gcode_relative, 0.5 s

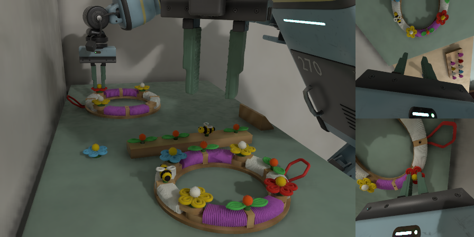R 644 -386 60, 1 0 -100, 99 12 1, 14. L 443 305 220, 1 0 -100, -87 49 -1, 36. Base. Camera 533 655 305, -13 -93 -33, -99 14 2

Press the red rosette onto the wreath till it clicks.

T1 G91 G1 X-0.1 Y0.4 Z-3.7 A0.0 B0.0 C0.0 S26.3
